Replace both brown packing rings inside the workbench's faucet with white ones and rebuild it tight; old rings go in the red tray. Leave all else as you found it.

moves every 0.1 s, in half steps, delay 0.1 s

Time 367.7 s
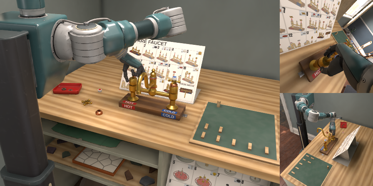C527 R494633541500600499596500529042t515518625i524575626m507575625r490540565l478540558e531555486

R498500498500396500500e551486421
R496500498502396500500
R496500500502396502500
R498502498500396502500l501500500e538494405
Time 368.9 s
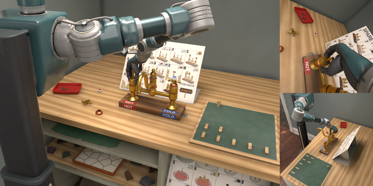C527 R495633541500600499451501587042t515518625i524575626m507575625r490540566l479539559e543545459

R496500498500452502500e509550491
R496500498500440502500e506560499
R496498500500426502500e500562516
R496498500500416500500
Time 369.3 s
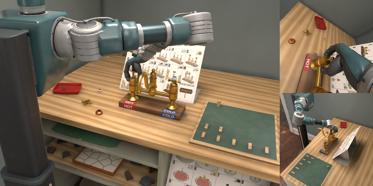C527 R495633541500600499416501555042t515518625i524575626m507575625r490540566l479539559e544557459

R496498500500406500500
R496498500502398502500
R496498498500396502500e463514585
R496500498500396500500
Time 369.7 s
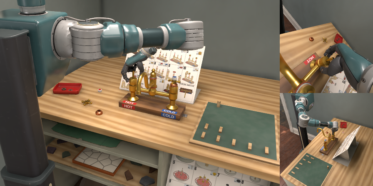C527 R495633541500600500401500486042t515518625i524575626m507575625r490540566l479539559e539562473

R496500500500394498500e451500585
R498500498500394498500
R500496500500396498500e448486573
R500498498500396498500
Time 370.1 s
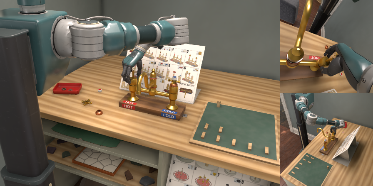C527 R494633541499600501439500421042t515518625i524575626m507575625r490540566l479539559e529562489

R500498498500394496500e454484554
R500500498500394496500
R502498500500396498500e468484533
R502498500500412498500
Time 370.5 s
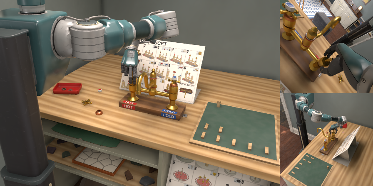C527 R494633540498600500511500401042t515518625i524575626m507575625r490540566l479539559e521559497

R500498500500450496500
hold
R500500498500498498500
hold
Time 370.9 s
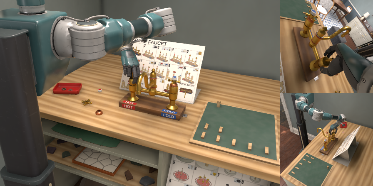C527 R495633541500600500533500406042t515518625i524575626m507575625r490540566l479539559e520557499

hold
Rt500505500i500495500m500496500
R496498500t500506500i500494500m500495500
Rt500502500i500494500
Rt499499499i500494499m500495500
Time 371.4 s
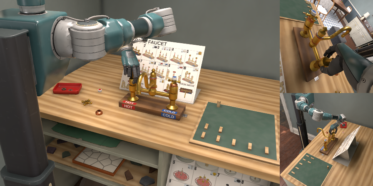C527 R495633541500600500533500406035t516521625i524571626m507572625r490540566l479539559e520557499

Ri500498499m500495500
Rt500501500m499500500
Rt501514498i499494499m499497499r500500499l500500499
Rt502526494i499489498m499491497r500500497l500500497
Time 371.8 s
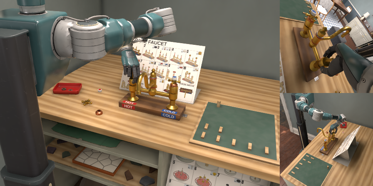C527 R495633540500600500533500405035t515519624i524568625m507569625r490540566l479539559e520557499

R498500498500516500500m500490496
R498500496500554500500t503525492i498487496m500489495r500500497l501500497e509510493
R498500496500588500500t503526492i498486496m500488495r500500497l501501498
R496500498500600500500t504530490i497484495m500487495r500500497l501501498e525516474
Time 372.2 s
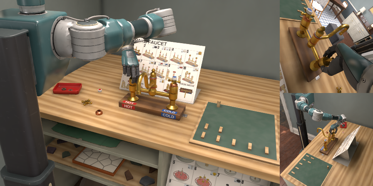C527 R495633541500600500507500400030t515523624i524567625m506568625r490540563l479539556e522559497

R496498498502602498500t504533488i497483494m499485494r500500497l500500498
R496500498502602498500t505535487i497482494m499484494r500500497l500500498e539512458
R496500498500602500500l500500498
R498500498500602500500r500501497l500501498e547504435
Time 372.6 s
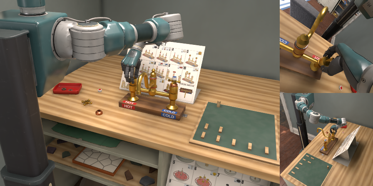C527 R495633541501600500437500422029t515524624i524567625m505568625r491540559l479540553e530561488

R498500498502602500500
R498500498502602500500e547494420
R498500498502604500500t504534487r499501499l500501499
R498500498500604498500
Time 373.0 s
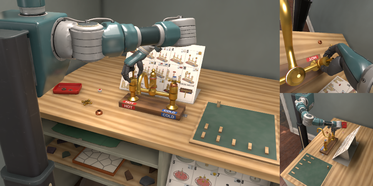C527 R494633541500600500403500477029t515524624i524567625m505568625r491541557l479541552e537561476

R498500498502598498500e530486427
R498500498502590498500r500502499
R500500498502582498500
R500502498500572498500e507466469
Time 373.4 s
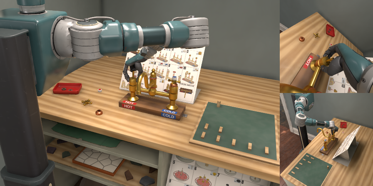C527 R494633541500600499416500553029t515524624i524568625m505569625r490543556l478542551e544557458

R500502498500564498500
R500502496500558498500e501484486
R500502496500556498500e506512479
R500502496500560496500
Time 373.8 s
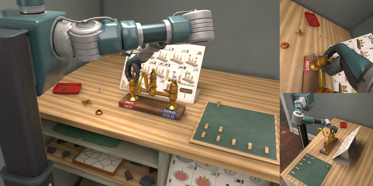C527 R494633541499600499448500586029t516524624i524568625m505569625r490543556l478542551e545553455

R500502496500564496500
R498500496500564498500
R500500498500558498500
R500500498500552496500
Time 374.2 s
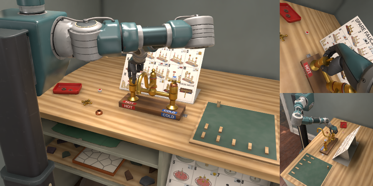C527 R494633541499600500491500600029t516524624i524568625m505569625r490543556l478542551e545557455

R500500498498550496500
R500500498498550498500
R500500496500550498500
R500500496500550498500
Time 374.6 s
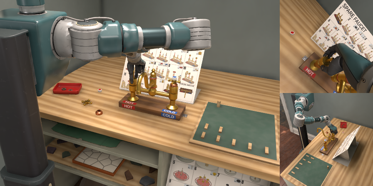C527 R494633541499600500524500597029t516524624i524568625m505568625r490543556l478542551e544559460

R500500496498550498500
R500500496498550498500e481504548
R500500496498550498500
R500500496498548498500
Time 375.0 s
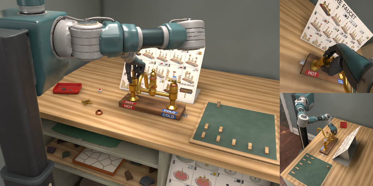C527 R494633541499600501560500580029t514524624i524568625m506569625r490543556l478542551e540561470

R500500496496538498500
R503500494496526498500
R503500494498520498500
R503498494498518498500
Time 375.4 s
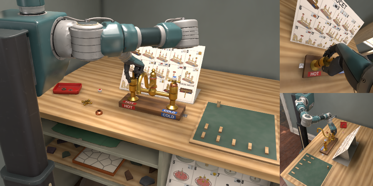C527 R494633541499600501577500564029t511524624i525567625m506569625r490543556l478542551e538563475

R503498494498518498500t510534488i496481494m500483493
R503500494498518498500e490498517
R501500494498518498500
R501498494498518498500t511535487
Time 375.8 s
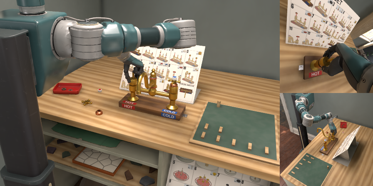C527 R494633541499600501584500554029t511524624i524566625m508569625r490543556l478542551e536563479

R501500492498518500500
R501500492498520500500
R501498492498520498500t512535487
R498498498500496500500
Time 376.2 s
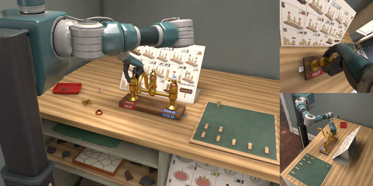C527 R494633542499600501590500544029t511524624i524566625m508570625r490543556l478542551e535563480

Rt514535487
hold
hold
hold
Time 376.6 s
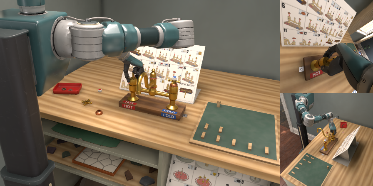C527 R494633542498600501589501546029t514524624i524566625m508569625r490543556l478542551e535563480

R496498500500500500500
hold
R498498498
hold
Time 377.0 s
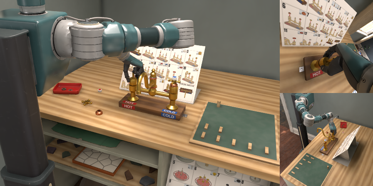C527 R494633542498600501588501547029t515524624i523566625m508569625r490543556l478542551e535564480

Rt508528490i498486495m498486494
Rt503511497i499495498m499494498
Rt500499500i500501500m501500500
Rt500499500i500501500m501501500
Rt500499500i500502500m500502500
Rt501499500i500502500m500502500
Rt501495500i500505500m500505500r500499501l500500501
Rt501493500i500509500m499508500r500498504l500498504
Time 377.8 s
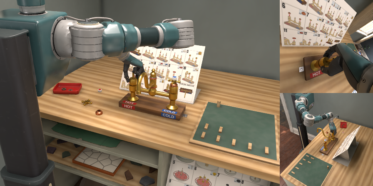C527 R494633542498600501589501546035t515521624i524569625m508572625r490543556l478542551e535564480

Rt500495500i500507500m499505500l500499503
Rt500498500m499501500r500499506l501498505
Rt500501500l500500503
R498500496r500500504l500500503
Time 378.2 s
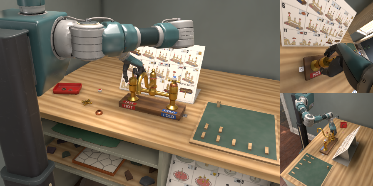C527 R494633542498600501589501546047t515515624i524577625m507578625r490541561l478540556e535564480

R499498492500500498500l500500502
R499488492r500500502
R498474496
R498458498r500499501l501500501
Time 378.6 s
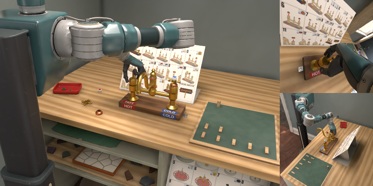C527 R494632541499600501589500546046t515516624i524577625m507577625r490541565l478540558e536563479

R496446500r500499501
R496438500
R494436497l500499501
R474452483500502500500e495474506
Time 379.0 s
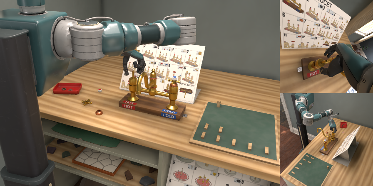C527 R494620541499600502589500546046t515516624i524577625m507577625r490540566l479540559e536558478

R445474468500504500500
R422504458498504500500e471494547
R412530455498504500500e457486562
R414552453500504500500e449486567
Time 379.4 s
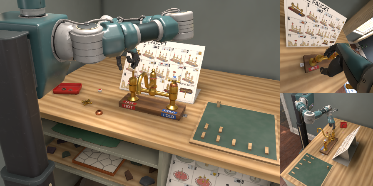C527 R482617534499600501590501544046t515516624i524577625m507577625r490540566l479539560e530554487

R420560453500506500500e445518565
R424564456500506500500
R428572458498504500500
R435578463500504500500e441564546
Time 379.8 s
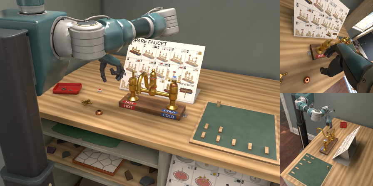C527 R466630525499600501591500541046t515516624i524577625m507577625r490540566l479539560e518562501

R443586468500504500500e444566536
R456586475500504500500e456568521
R474580483500504502500e469560507
R487566491e484542500
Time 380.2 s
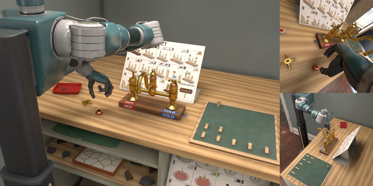C527 R456646519500600501592500538046t515516624i524577625m507577625r490540566l479539560e509573506

R494550495e492528497
R498534500e494518497
R498522500
hold
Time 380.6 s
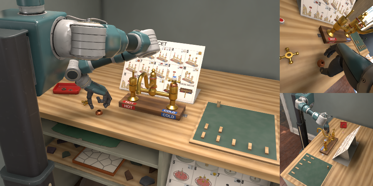C527 R455659518499600501593501537046t515516624i524577625m507577625r490540566l479539560e506581506

R496502498
hold
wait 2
R498502496
R499504494
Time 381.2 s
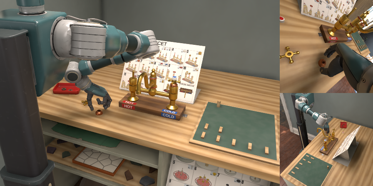C527 R454660518499600501593501537046t515516624i524577625m507577625r490540566l479539560e506581506

R498506496
R498508498
R498508498
R498508500
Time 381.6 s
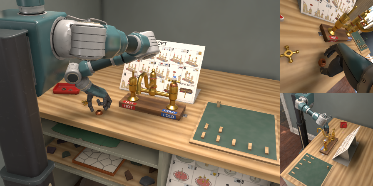C527 R455661517499600501593501537046t515516624i524577625m507577625r490540566l479539560e506583505

R498508500
R498508498
R498508498
R498508498
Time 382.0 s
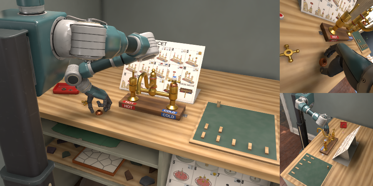C527 R455663518499600501593501537046t515516624i524577625m507577625r490540566l479539560e505583505

R496508500
R496506500
R498504498
R498504498
